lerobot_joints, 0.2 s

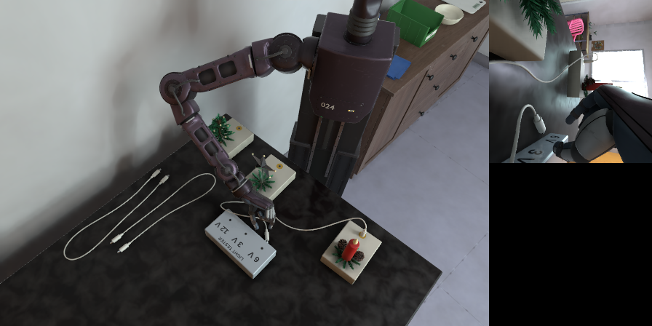R joints 45 68 -94 115 -22 5 17, 376 -133 1055, 65 25 -72, -25 96 11, 16, tips 13 19 104, 13 59 105, 6 37 62, -8 34 55, -18 33 50. Torso joints 926. Base. Camera 856 -52 2071, -55 -16 -82, -28 96 0
{"j1.pos": 44.7, "j2.pos": 68.0, "j3.pos": -94.1, "j4.pos": 115.0, "j5.pos": -22.2, "j6.pos": 4.8, "j7.pos": 16.9, "grip.pos": 20, "thumb_x.pos": 12.5, "thumb_y.pos": 19.4, "thumb_z.pos": 104.4, "index_x.pos": 13.0, "index_y.pos": 58.8, "index_z.pos": 105.4, "middle_x.pos": 5.7, "middle_y.pos": 37.0, "middle_z.pos": 61.8, "ring_x.pos": -8.2, "ring_y.pos": 34.2, "ring_z.pos": 55.0, "little_x.pos": -17.8, "little_y.pos": 33.1, "little_z.pos": 49.5, "t1.pos": 926.2, "forward.pos": 0.0, "left.pos": 0.0, "turn_left.pos": 0.0}

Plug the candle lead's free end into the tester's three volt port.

{"j1.pos": 45.8, "j2.pos": 65.8, "j3.pos": -97.3, "j4.pos": 115.4, "j5.pos": -25.8, "j6.pos": 0.1, "j7.pos": 14.5, "grip.pos": 20, "thumb_x.pos": 12.7, "thumb_y.pos": 18.6, "thumb_z.pos": 104.5, "index_x.pos": 12.9, "index_y.pos": 58.6, "index_z.pos": 105.4, "middle_x.pos": 5.7, "middle_y.pos": 37.0, "middle_z.pos": 61.4, "ring_x.pos": -8.3, "ring_y.pos": 34.3, "ring_z.pos": 54.6, "little_x.pos": -17.5, "little_y.pos": 33.2, "little_z.pos": 49.6, "t1.pos": 926.2, "forward.pos": 0.1, "left.pos": 0.1, "turn_left.pos": 0.0}
